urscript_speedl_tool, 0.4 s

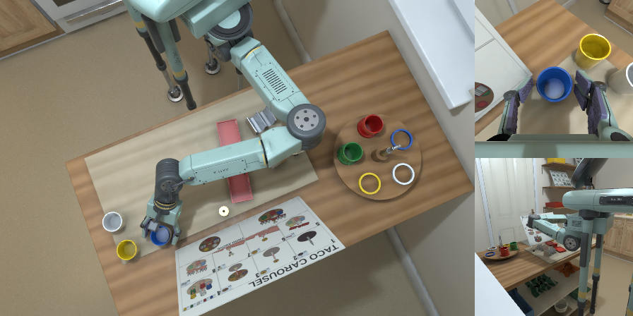R -224 1064 -45, -22 76 -61, -94 0 34, 75. Base. Camera 1120, 0 99 17, 100 0 0

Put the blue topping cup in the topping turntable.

speedl(in_tool([-0.008, 0.000, 0.014, 0.00, 0.00, 0.00]), a=5)
rq_move(155)
set_base([0.000, 0.000, 0.000])
